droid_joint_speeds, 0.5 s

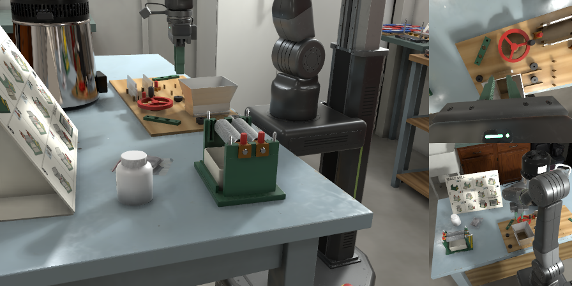R joints -12 16 102 1 62 22, 432 14 966, 0 1 -100, -18 -98 -1, 26. Torso joints 398. Base. Camera 823 1241 1256, -35 -86 -36, -93 37 3

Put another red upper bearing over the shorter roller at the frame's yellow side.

[0.63, 0.08, -0.05, 0.00, -0.04, -0.58, 0.76, 0.000, 0.000, 0.000, 0.000]
